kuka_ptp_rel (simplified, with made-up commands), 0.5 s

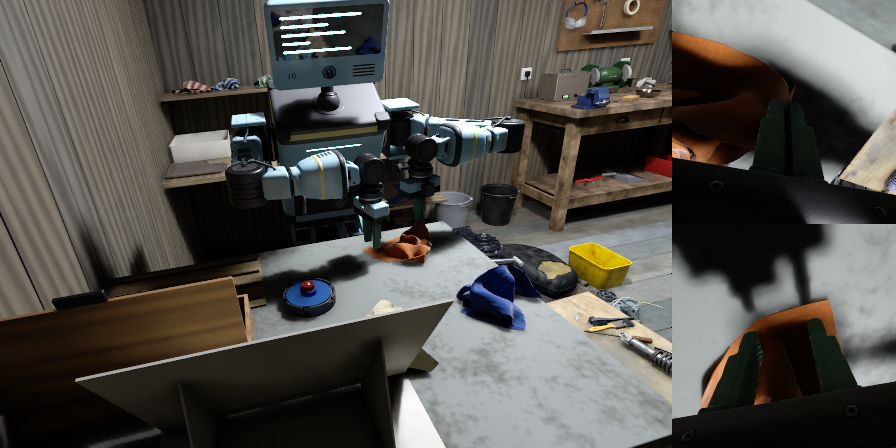R joints 117 7 -89 102 -93 90 170, 410 45 49, 0 1 -100, -97 -25 0, 37. L joints 117 57 -86 140 -89 93 -80, 342 212 68, -1 0 -100, -28 96 0, 2. Torso joints 363. Base. Camera 1360 -221 558, -90 16 -42, 20 98 -7

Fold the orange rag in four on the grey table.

R: PTP_REL {A1 -2.18, A2 -0.87, A3 -2.33, A4 0.68, A5 -2.69, A6 -1.51, A7 -0.69}
